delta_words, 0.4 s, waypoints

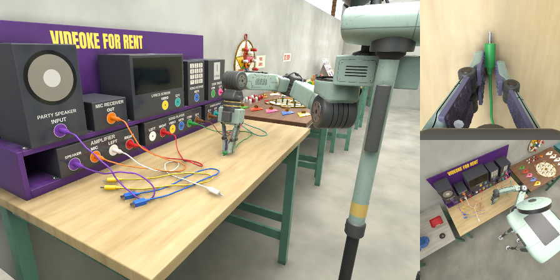R 69 349 994, -8 99 -14, -86 0 51, 13. Base. Camera 369, 0 31 95, 100 -1 0

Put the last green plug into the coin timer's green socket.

R right 6 up 133 away 89 cw 21 close 13 B500500500
